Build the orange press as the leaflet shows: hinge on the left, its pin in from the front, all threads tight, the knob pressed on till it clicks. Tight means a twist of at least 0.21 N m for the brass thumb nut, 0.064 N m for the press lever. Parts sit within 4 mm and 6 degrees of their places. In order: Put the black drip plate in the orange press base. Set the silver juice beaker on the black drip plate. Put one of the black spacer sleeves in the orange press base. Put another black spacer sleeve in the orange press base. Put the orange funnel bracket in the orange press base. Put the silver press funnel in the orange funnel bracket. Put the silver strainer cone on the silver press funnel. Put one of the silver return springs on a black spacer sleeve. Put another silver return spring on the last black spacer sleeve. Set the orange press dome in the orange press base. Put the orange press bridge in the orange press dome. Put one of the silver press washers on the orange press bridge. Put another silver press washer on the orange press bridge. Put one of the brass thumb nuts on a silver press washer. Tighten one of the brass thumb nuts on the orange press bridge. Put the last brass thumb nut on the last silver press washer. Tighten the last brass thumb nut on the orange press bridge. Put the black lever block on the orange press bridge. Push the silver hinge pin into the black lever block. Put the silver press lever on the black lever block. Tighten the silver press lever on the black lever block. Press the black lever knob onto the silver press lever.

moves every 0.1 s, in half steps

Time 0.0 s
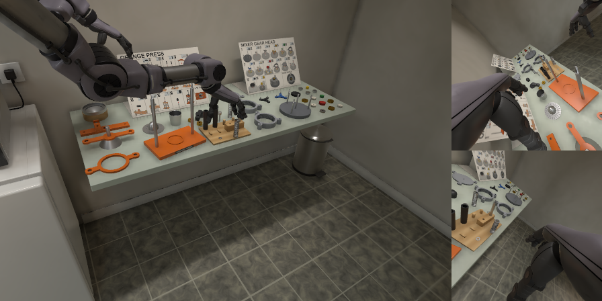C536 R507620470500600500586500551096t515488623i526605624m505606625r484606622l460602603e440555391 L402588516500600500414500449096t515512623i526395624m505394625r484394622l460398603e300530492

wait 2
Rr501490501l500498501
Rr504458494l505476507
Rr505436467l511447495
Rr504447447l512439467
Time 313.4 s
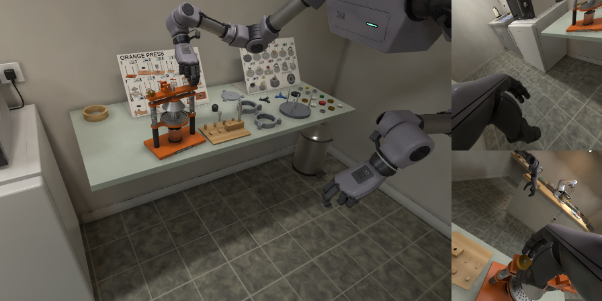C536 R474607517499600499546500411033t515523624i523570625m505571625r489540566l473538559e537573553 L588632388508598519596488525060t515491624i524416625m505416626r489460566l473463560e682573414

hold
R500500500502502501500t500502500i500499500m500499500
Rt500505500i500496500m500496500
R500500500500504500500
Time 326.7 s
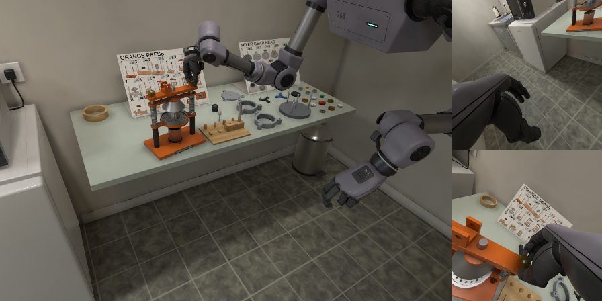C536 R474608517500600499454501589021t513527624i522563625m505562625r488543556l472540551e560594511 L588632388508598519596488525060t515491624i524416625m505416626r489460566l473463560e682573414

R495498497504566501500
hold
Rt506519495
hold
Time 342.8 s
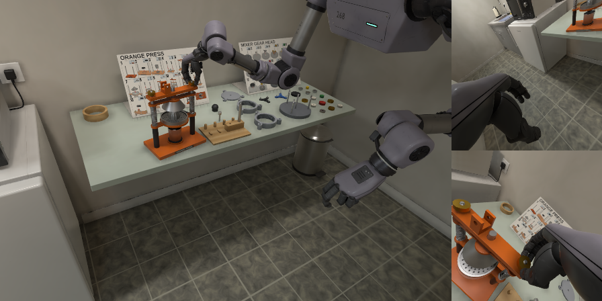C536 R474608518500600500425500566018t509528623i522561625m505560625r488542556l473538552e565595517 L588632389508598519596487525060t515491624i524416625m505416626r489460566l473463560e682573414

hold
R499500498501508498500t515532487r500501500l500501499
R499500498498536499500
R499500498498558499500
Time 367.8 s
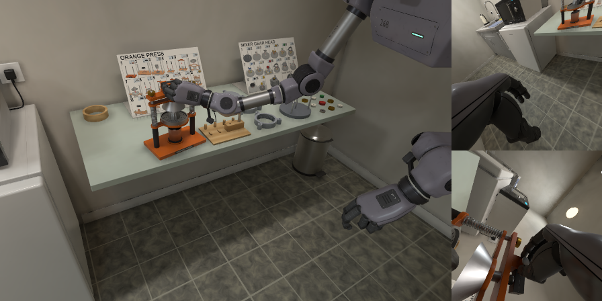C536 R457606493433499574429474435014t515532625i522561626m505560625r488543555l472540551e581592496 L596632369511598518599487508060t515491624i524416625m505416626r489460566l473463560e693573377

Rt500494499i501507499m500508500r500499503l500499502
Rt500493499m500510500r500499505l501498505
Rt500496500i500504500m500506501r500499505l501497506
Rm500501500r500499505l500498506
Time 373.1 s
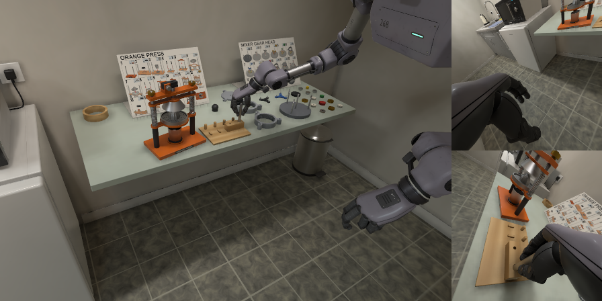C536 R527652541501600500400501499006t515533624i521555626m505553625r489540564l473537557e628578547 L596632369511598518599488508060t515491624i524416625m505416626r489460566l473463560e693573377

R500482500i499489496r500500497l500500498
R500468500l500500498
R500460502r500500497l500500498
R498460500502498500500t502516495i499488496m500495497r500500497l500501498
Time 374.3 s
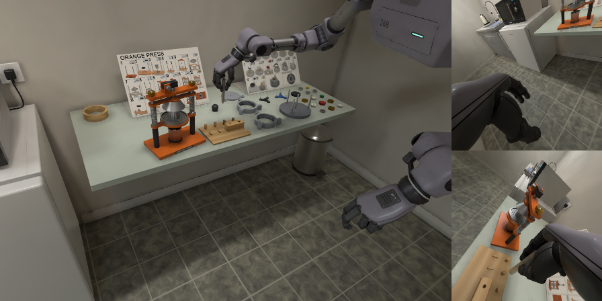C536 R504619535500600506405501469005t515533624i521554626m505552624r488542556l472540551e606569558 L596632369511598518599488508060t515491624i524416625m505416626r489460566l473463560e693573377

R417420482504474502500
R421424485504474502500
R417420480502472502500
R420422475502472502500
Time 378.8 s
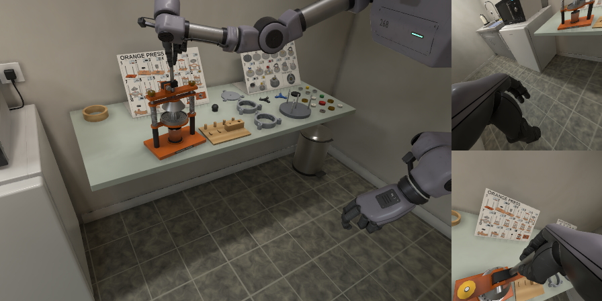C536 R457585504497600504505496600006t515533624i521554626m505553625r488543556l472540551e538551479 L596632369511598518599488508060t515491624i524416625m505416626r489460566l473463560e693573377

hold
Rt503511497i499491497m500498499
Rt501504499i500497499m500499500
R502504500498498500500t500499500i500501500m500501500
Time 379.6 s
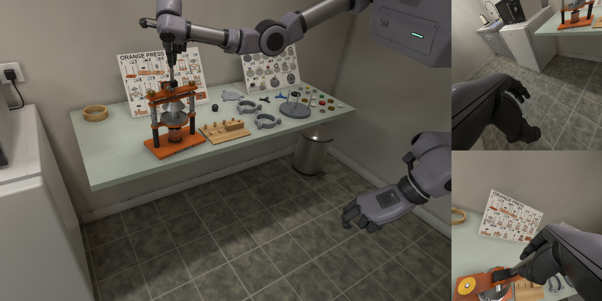C536 R457585503497600503491497600010t515531624i521556627m505555625r488543556l472540551e541556479 L596632369511598518599488508060t515491624i524416625m505416626r489460566l473463560e693573377

R502502500502396496500t500494500i501510500m500510500r500499503l500499502
R502500500502394496500t500496500i501511499r500499505l500499504
R500498500504392498500t500499500i501506499m500506501r500499505l500499504
R500500500502392498500i500500499m500501500r500499505l500499505
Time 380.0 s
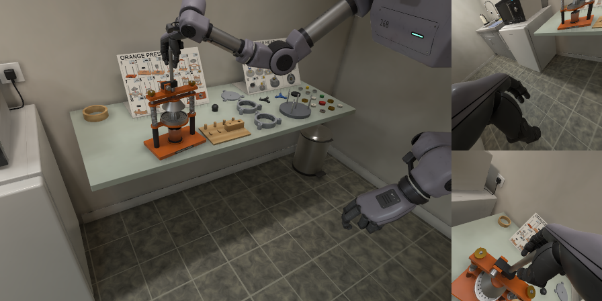C536 R457586503498600504424496564024t515526624i522566626m505564625r488542560l472539555e552571486 L596632369511598518599487508060t515491624i524416625m505416626r489460566l473463560e693573377

R500500500502394496500t500503500r500499505
R500498500502394496500r500498504l500499503
R500498498500394496500t500503500l500499502
R500498500500394496500
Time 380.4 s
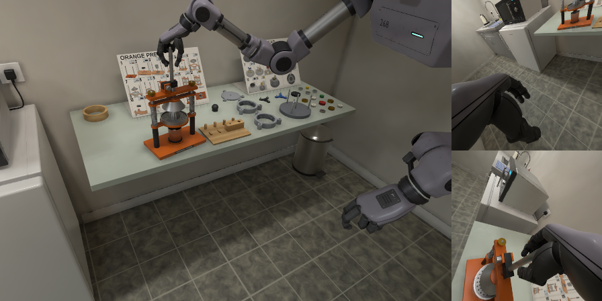C536 R458586503498600505400499492020t515529624i522564626m505564625r489540565l473538559e554574501 L596632369511598518599487508060t515491624i524416625m505416626r489460566l473463560e693573377

R500498500500392496500
R502498500498394496500
R500500500498394496500
R500498502498398496500
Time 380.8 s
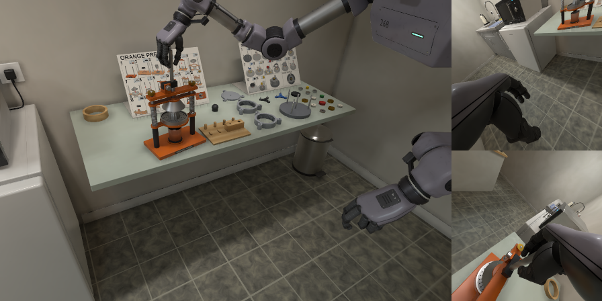C536 R458586503497600505436502423019t515530624i522564626m505564625r489540566l473538559e547564513 L596632369511598518599488508060t515491624i524416625m505416626r489460566l473463560e693573377

R498496502495426493500
R498494500493452493500
R500496498494478495500
R500498498498494498500
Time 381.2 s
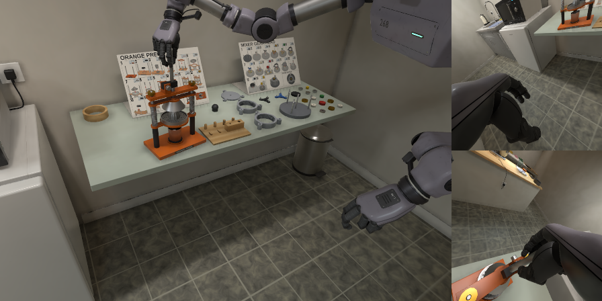C536 R457585503499600501470500404019t515530624i522564625m505564625r489540566l473538559e539551512 L596632369511598518599488508060t515491624i524416625m505416626r489460566l473463560e693573377

hold
hold
R500500500500502500500t500501500i500498500m500499500
Rt500504500i499494500m500496500
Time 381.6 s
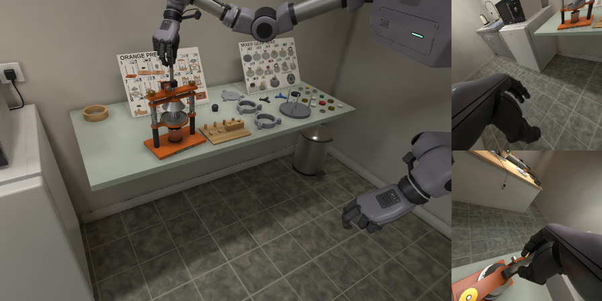C536 R457585503500600500471500404018t515531624i522564625m505563625r489540566l473538559e539551512 L596632369511598518599488508060t515491624i524416625m505416626r489460566l473463560e693573377

R500500500500502500500t500505500
R500500502500504500500i499494500m500496500
Rt501500500i499494500m500495500
R500500500500504500500t500499500i500499500
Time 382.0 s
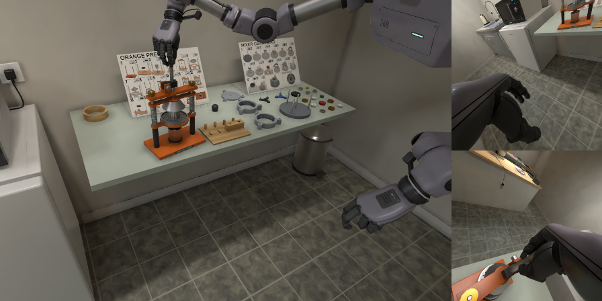C536 R458585503500600500469500405010t515534625i521558626m505559625r489540566l473538559e539551512 L596632369511598518599487508060t515491624i524416625m505416626r489460566l473463560e693573377

Ri500499499m500495500
R500502500500510500500m500495500
R500502500500546500500t501506499i499494499m500499499
R500502500500586500500t501512497i499492498m500498498r500501498l500500498
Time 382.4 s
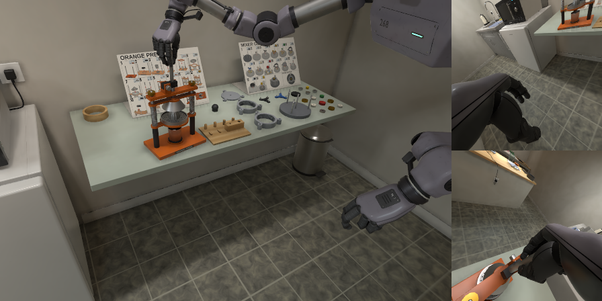C536 R457585503500600500455500411009t515532625i521557625m505555626r489540566l473538559e542556513 L595632369511598518599488508060t515491624i524416625m505416626r489460566l473463560e693573377

R502502500500606500500t502516495i499490497m500496497r500500497
R500502498500610500500t502515495m500494497l500500497
R498502500500612500500r500500497
R498500500500612502500t503514495r500500497l500500498
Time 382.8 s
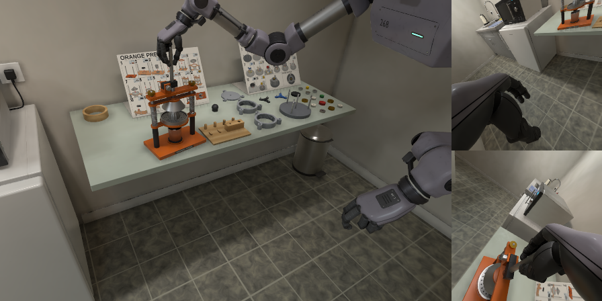C536 R457585503501600500405501470006t514535624i521556626m505556625r489540562l473538556e552571507 L596632369511598518599487508060t515491624i524416625m505416626r489460566l473463560e693573378

R500500500502612502500l500500498
R500500500502612500500r500500497l500500498
R500500500502612498500
R500500500502610498500r500501497l500501498
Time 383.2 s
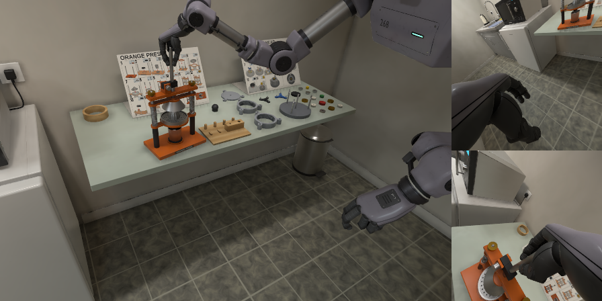C536 R457585503500600499408500540006t514535624i521556626m505555625r489540559l473538554e552572490 L596632369511598518599487508060t515491624i524416625m505416626r489460566l473463560e693573378

R500500500502610498500
R498500500504610498500
R500500500504608498500t504514496r500501499l500501498
R500500498502600498500
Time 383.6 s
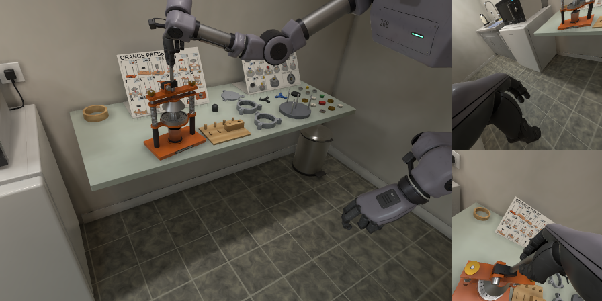C536 R457585503500600499476500597006t514534624i521555626m505555625r488541557l473539552e542558481 L596632369511598518599488508060t515491624i524416625m505416626r489460566l473463560e693573378

R502498500502566498500
R502498500502528500500r500501499l500501499
R502500500500506500500t503513496i499492497m500496498
Rt503510497i499493498m500497499
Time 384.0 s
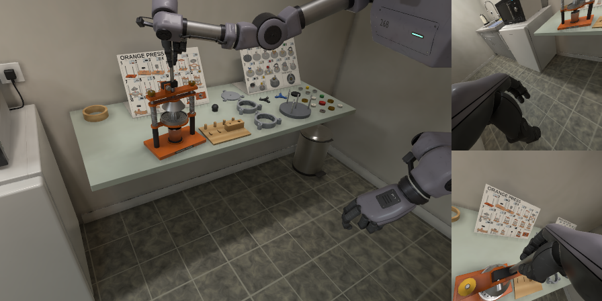C536 R457585503500600500506500600006t515534624i521555626m505555625r488542556l472540551e537549479 L596632369511598518599487508060t515491624i524416625m505416626r489460566l473463560e693573377

hold
Rt502508498i500495498m500498499
R500500500500498500500t500503499i500498499m500499499
Rt499500500i500500499m500500499
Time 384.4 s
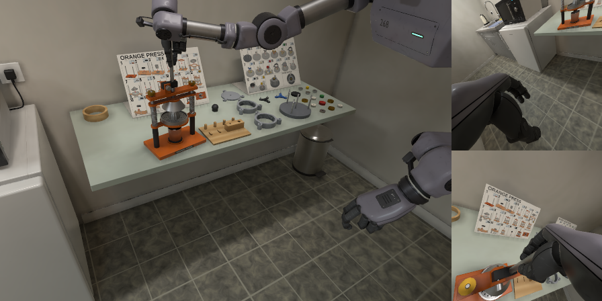C536 R457585503500600500505500600007t515534624i521556626m505555625r488543556l472540550e537549479 L596632369511598518599488508060t515491624i524416625m505416626r489460566l473463560e693573377

R500500500500498500500t500499500i500501500m500501500
R500500500500490500500m500501500
R500500500500454500500t500499500i500501500m500501500
R500500500500416500500t500498500i500503500m500503500
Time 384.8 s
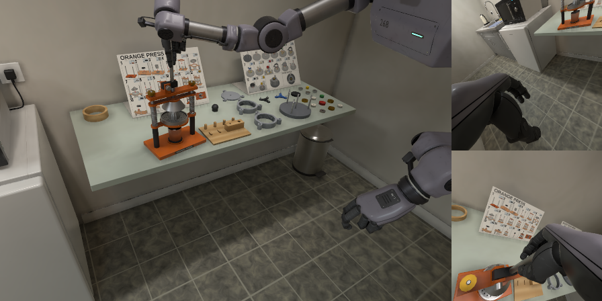C536 R457585503500600500490500600010t515532625i521557626m505557625r488543556l472540550e539554480 L596632369511598518599488508060t515491624i524416625m505416626r489460566l473463560e693573377

R502502500500396500500t500495500i501507500m500507500r500499503l500499503
R500500500500394500500r500498506l501498505
R500500500500394500500t500498500r500498508l501498506
R500500500500392500500t500501500l500498505
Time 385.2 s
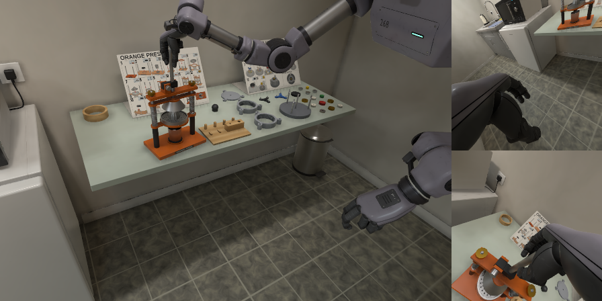C536 R457585503501600500431500572021t515528625i522563626m505563625r488541560l473539554e550570486 L596632369511598518599487508060t515491624i524416625m505416626r489460566l473463560e693573377

R500500500500392500500t500503500r500499504l500499504
R500498500498394502500r500500503
R500500500496394500500
R500500500498394500500r500500501l500500501
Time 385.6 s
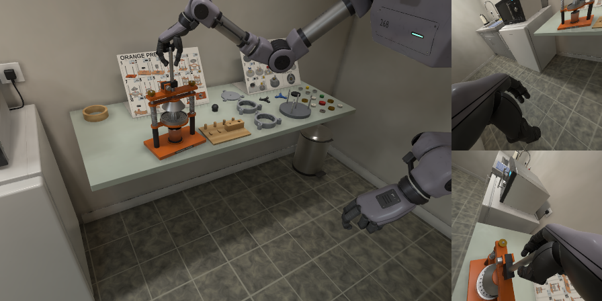C536 R457585503501600501400501492019t515530625i522564626m505564625r489540566l473537559e553573502 L596632369511598518599487508060t515491624i524416625m505416626r489460566l473463560e693573377

R500498500498392500500
R502498500496394498500
R500498502496394498500
R500498502496398500500
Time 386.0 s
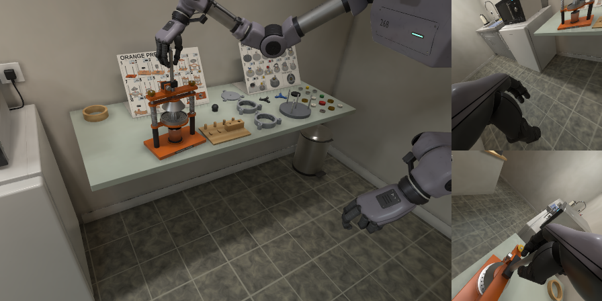C536 R457585503500600502436501423019t515530625i522564626m505564625r489540566l473537559e546562513 L596632369511598518599488508060t515491624i524416625m505416626r489460566l473463560e693573377

R500496500496426500500
R502498500498454500500
R502500500500478500500
hold
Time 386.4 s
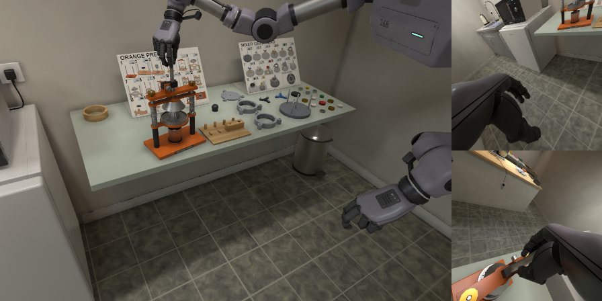C536 R458585503500600500470500405019t515530625i522564626m505564625r489540566l473537560e539551512 L596632369511598518599488508060t515491624i524416625m505416626r489460566l473463560e693573377

hold
Rt500503500i500496500m500499501
R498500500500502500500t500506500i499493500m500496501
Rm500495500
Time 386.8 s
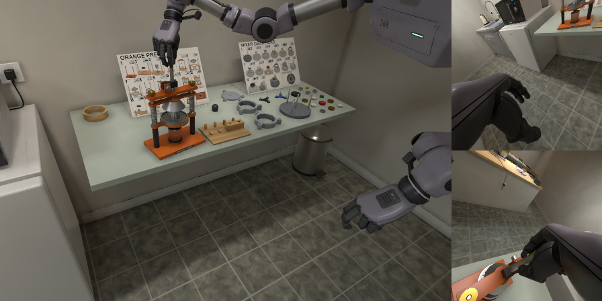C536 R457585503500600500470500404012t515534625i522560626m505562626r489540566l473537559e539551512 L596632369511598518599488508060t515491624i524416625m505416626r489460566l473463560e693573377

R500500500500504500500t500506499i499493499m500494499
Rt500501499i500498499m500494499
R500502500500502498500m500495500
R500500500500504498500m500495500
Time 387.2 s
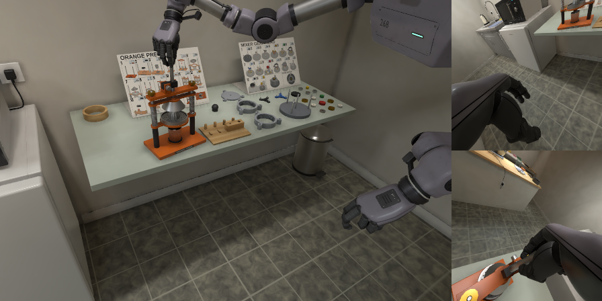C536 R457585503500600500468500405009t514534624i521559626m505556626r489540566l473537559e539551512 L596632369511598518599488508060t515491624i524416625m505416626r489460566l473463560e693573377

R500500500500510500500t501506499i500496499m500500499
R500502502500546500500t502512497i499493498m500498498r500500498l500501498
R500500500500586500500t502513497r500500497l500500497
R500502498500606502500t502512496i499493498m500497498
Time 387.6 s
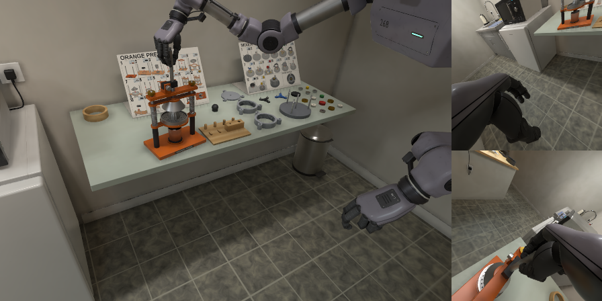C536 R457585503501600501432501427006t514536624i521558626m505556625r489540564l473538557e545561513 L596632369511598518599487508060t515491624i524416625m505416626r489460566l473463560e693573377

R500500498500612502500t502512496i499491497m500496498r500500497l500500498
R498500500500612500500t502514496m500495498r500500497l500500498
R498500500500610500500i499490497l500500498
R498500500502610500500t503514495r500500497l500500498
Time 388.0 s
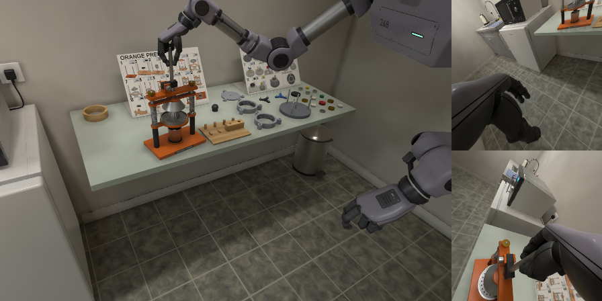C536 R457585503501600499400501501006t514536624i521558626m505555625r489540561l473538555e553572503 L596632369511598518599487508060t515491624i524416625m505416626r489460566l473463560e693573378

R500500500502610500500i499491497l500501498
R498500500502610500500r500501497l500501498
R498500500504610498500
R500500498504612498500r500501498l500501498
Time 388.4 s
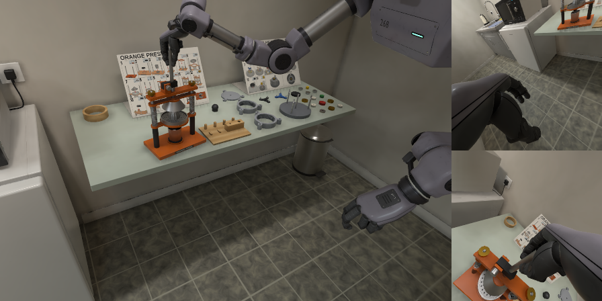C536 R457585503500600499432501573006t514536624i521558626m505555625r488541557l473538553e550570487 L596632369511598518599488508060t515491624i524416625m505416626r489460566l473463560e693573378

R500500498502610498500
R500500500502606498500
R500500500502600498500r500502499l500501499
R500498500502568498500
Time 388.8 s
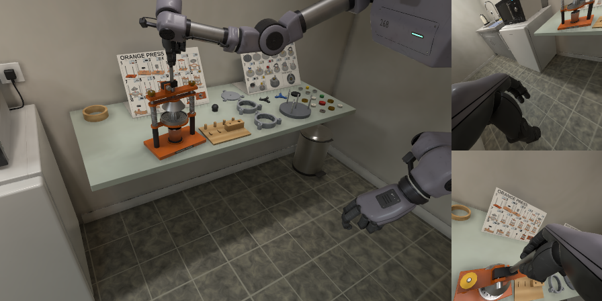C536 R457585503500600500500500600006t514536624i521557626m505555625r488542556l472540551e539553480 L596632369511598518599488508060t515491624i524416625m505416626r489460566l473463560e693573378

R502498500502526498500
hold
R500500500500500500500
hold
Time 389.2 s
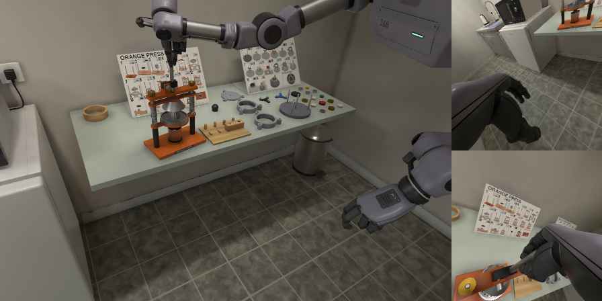C536 R457585503500600500505500600006t514536624i521557626m505555625r488543556l472540551e537548479 L596632369511598518599488508060t515491624i524416625m505416626r489460566l473463560e693573377

hold
Rt503511496i499493497m500497498
R500498500500498500500t501504499i500497499m500499499
R500498500500496500500t500499500i500501500m500501500
R500500500500490500500
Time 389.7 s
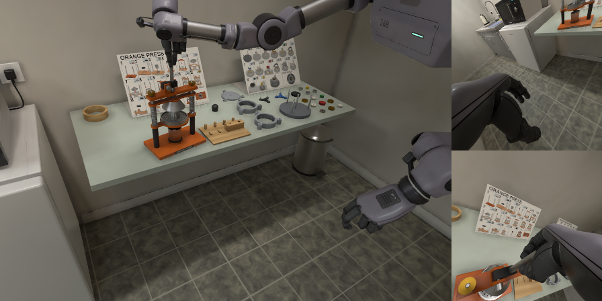C536 R457585503500600500504500600008t514535624i521558626m505556625r488543556l472540551e537549479 L596632369511598518599487508060t515491624i524416625m505416626r489460566l473463560e693573377

R498500500500454500500i500501500m500501500
R500500500500416500500t500499500i500501500m500501500
R502502500500398500500t500498500i500503500m500503500
R500500500500396500500t500495500i501506500m500507500r500499502l500499502
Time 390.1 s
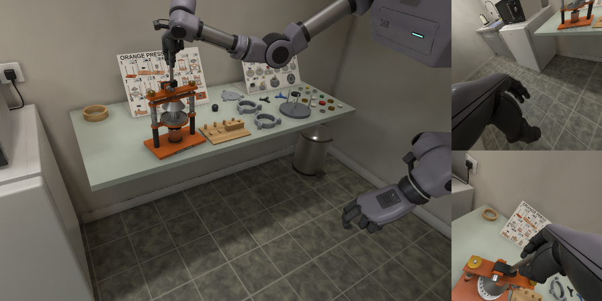C536 R457585503500600500445500584012t514532624i522561626m505558625r488543556l472540551e545563482 L596632369511598518599487508060t515491624i524416625m505416626r489460566l473463560e693573377

R500500500500394500500t501495500i500504500r500498506l500499504
R502500500500394500500t501497500r500497507l500499504
R500500500498394500500t501500500r500498507l500499505
R500500500498394500500i500500499l500499504
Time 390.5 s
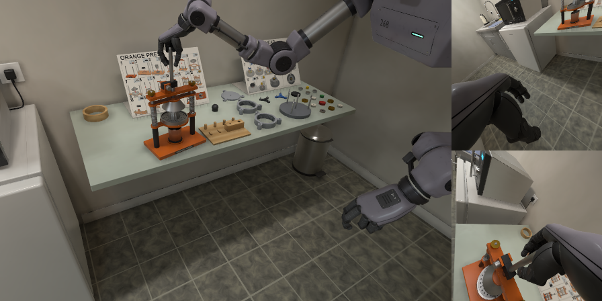C536 R457585503501600501402500520020t515529624i522564626m505564625r489540564l473538556e553573494 L596632369511598518599487508060t515491624i524416625m505416626r489460566l473463560e693573377

R500500500498394500500r500500503l500499504
R500500500498394500500
R500500500496396500500
R500498502496394498500
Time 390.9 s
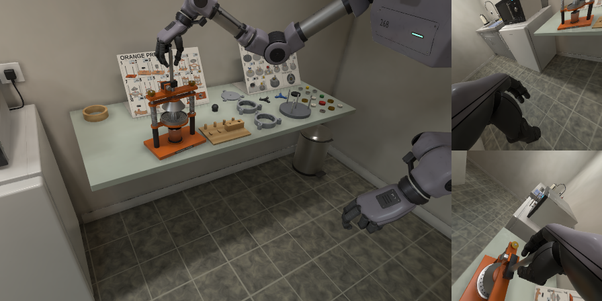C536 R457585503500600502416501445020t515530624i522564625m505564625r489540566l473538559e551569509 L596632369511598518599488508060t515491624i524416625m505416626r489460566l473463560e693573377

R500498502498396498500
R500498502496398500500
R502498500496422500500
R502498500498452498500
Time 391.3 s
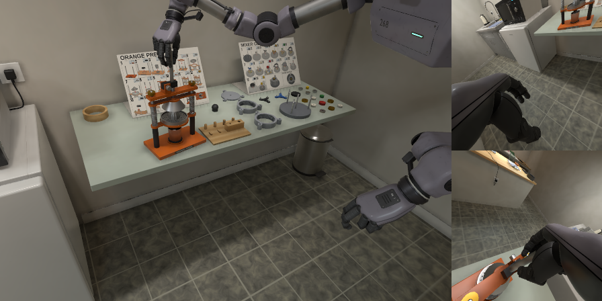C536 R457585503499600500465500406020t515530624i522564625m505564625r489540566l473538559e541554513 L596632369511598518599488508060t515491624i524416625m505416626r489460566l473463560e693573377

R502500498500478498500
hold
R500500500500500500500
hold
Rt500502500i500499500m500499500
